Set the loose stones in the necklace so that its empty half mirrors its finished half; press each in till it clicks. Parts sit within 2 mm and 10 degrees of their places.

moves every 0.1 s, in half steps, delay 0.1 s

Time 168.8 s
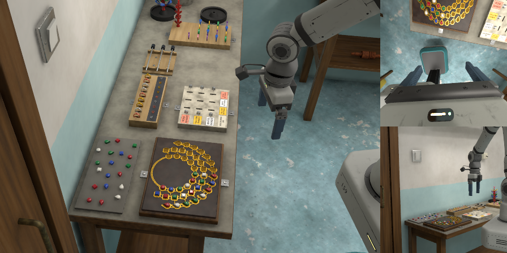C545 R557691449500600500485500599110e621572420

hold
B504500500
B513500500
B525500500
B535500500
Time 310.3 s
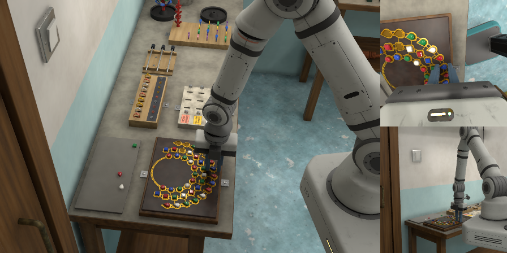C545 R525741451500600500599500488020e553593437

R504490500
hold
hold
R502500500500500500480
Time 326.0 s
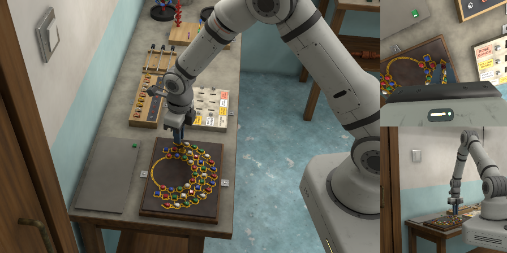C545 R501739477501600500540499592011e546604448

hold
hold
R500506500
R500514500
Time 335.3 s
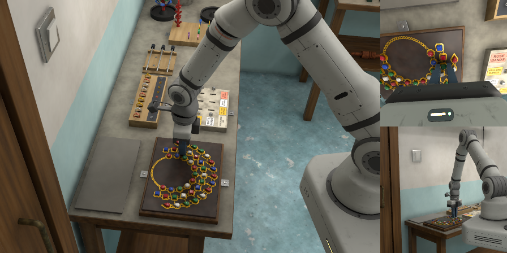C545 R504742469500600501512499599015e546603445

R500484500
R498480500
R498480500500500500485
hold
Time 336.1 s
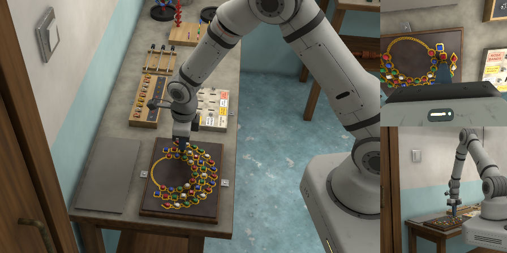C545 R504739469500600501512499599000e547601444

hold
R500504500
R500510500
R500514500
R500516500
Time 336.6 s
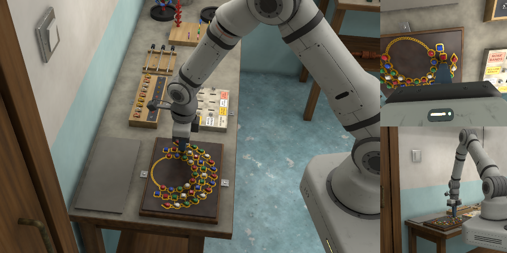C545 R504740469500600501512499599000e546602445

R500524500
R500528500
R500530500
hold
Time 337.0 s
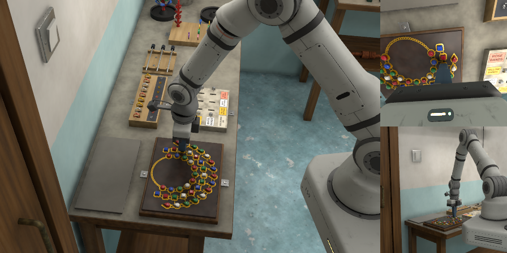C545 R504741469499600501512499599000e546603445

hold
R500514500
R500500500
R500488500
R500476498
R499474486
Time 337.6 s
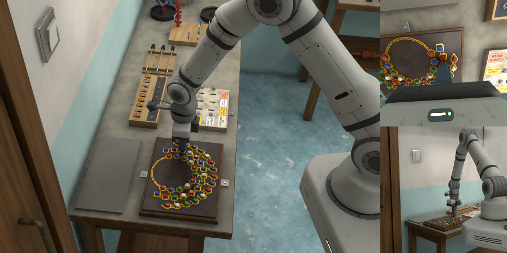C545 R504739469500600501512499599000e547601444

R496482470
R492480442
R491474418
R490468402
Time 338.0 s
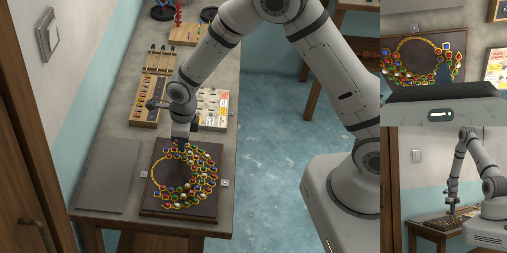C545 R503736463500600501512499599000e548598440

R490468400498500500540
R488468403
R490468402
R488468401
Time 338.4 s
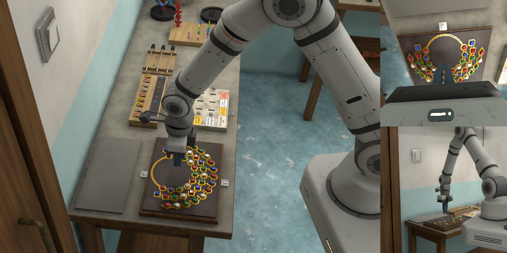C545 R500729444500600500512500599009e550593428

R490470404
R491476428
R495486456
R497494480
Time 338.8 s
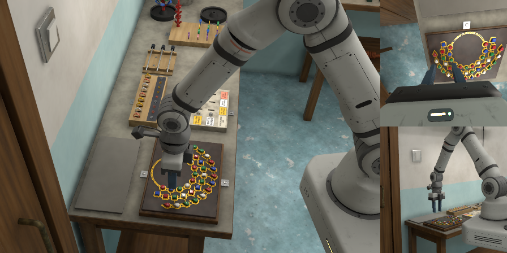C545 R497723425500600500512500599040e553589416

hold
hold
hold
hold
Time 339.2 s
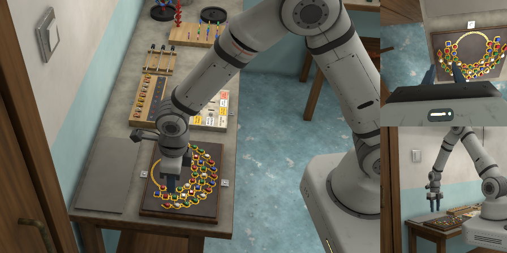C545 R497723423500600500512500599040e553589416

hold
hold
hold
hold
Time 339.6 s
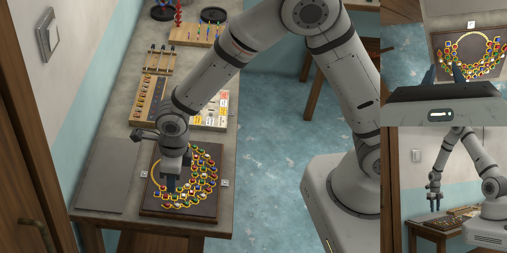C545 R497723423500600500512500599040e553589416

hold
hold
hold
hold
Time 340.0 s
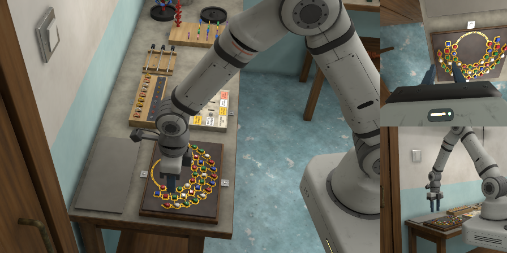C545 R497723423500600500512500599040e553589416

done
